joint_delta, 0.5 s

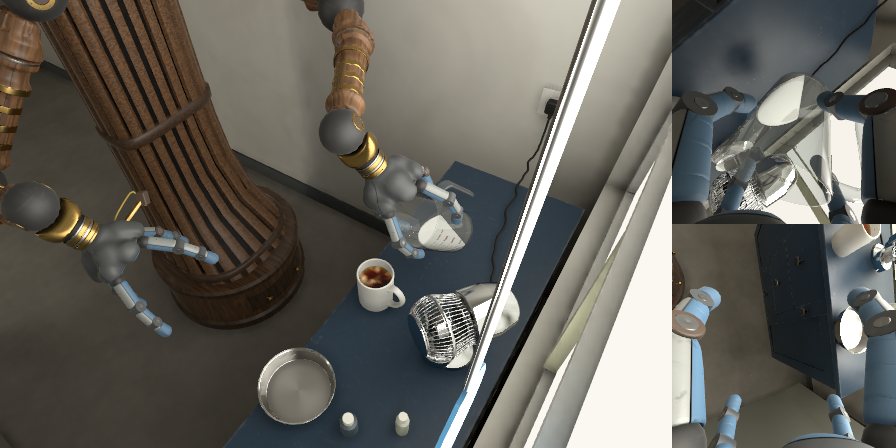R joints -74 -43 94 122 66 -86 57, 549 -453 152, 44 33 -83, 65 -76 4, 195, tips 0 -110 179, 109 0 179, 0 109 179, -109 0 179. L joints 2 72 -83 62 35 -86 -16, 900 -51 160, 52 27 -81, -25 95 16, 121, tips 0 67 179, 60 2 179, 0 -73 178, -66 2 179. Torso joints 366. Camera 1169 -650 900, -43 50 -75, 80 59 -7

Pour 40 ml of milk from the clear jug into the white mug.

R500500500501500500500500 L439507487427490523449485t500484497i480502495m499516499r522502495
